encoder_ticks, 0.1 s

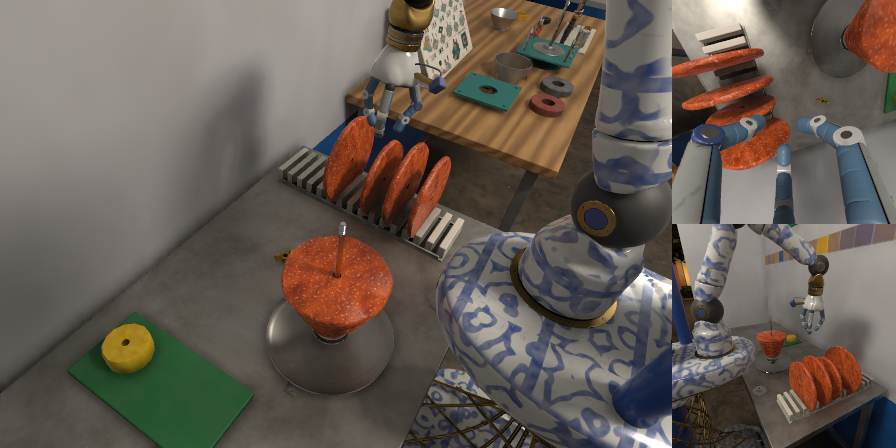R joints 24 17 3 109 8 56 -71, 454 -124 312, 2 13 -99, 71 70 11, 38, tips 0 -32 147, 22 13 147, -21 12 147. Torso joints 591. Base. Camera 173 558 767, 33 -62 -71, -85 -53 7
2324,2247,2080,3284,2139,2682,1238,38,0,-32,147,22,13,147,-21,12,147,591,0,0,2048

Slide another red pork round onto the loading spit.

2321,2277,2039,3242,2126,2685,1356,27,0,-24,147,16,10,146,-16,9,146,591,0,0,2048
